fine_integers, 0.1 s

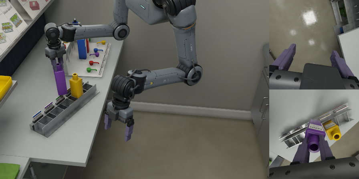R 419 -265 266, -1 0 -100, -95 -30 1, 28. L 343 351 295, 16 7 -99, 42 -91 0, 94. Base. Camera 693 1194 1183, -36 -72 -60, -90 44 1
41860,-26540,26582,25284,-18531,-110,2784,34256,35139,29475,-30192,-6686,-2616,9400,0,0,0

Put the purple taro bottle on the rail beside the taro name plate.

44667,-21933,26582,27145,-15665,-98,18,34305,35147,29463,-30201,-6688,-2616,9400,-6,-3,-2
